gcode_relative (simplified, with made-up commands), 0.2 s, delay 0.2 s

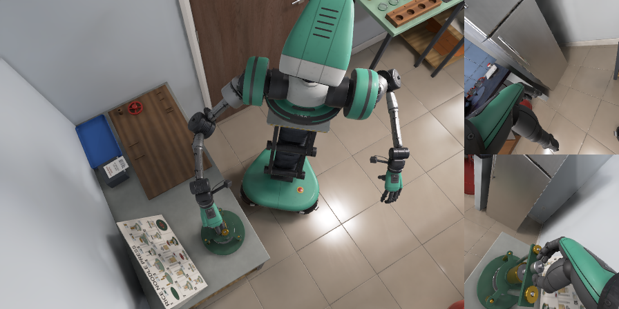R 542 -275 295, -1 -2 -100, 86 51 -1, 31, tips 15 24 124, 24 69 125, 6 70 125, -9 40 59, -21 40 53. L 225 441 121, -1 -1 -100, -98 -18 1, 96, tips 15 12 123, 21 -101 126, 4 -106 126, -13 -107 122, -28 -104 102. Base. Camera 766 -99 1609, -37 -12 -92, -19 98 -5

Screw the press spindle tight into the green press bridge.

T1 G91 G1 X-0.4 Y-0.8 Z-1.6 A-0.1 B0.1 C23.8 S32.5
T1 M100 (ring) 0.2 0.0 1.5
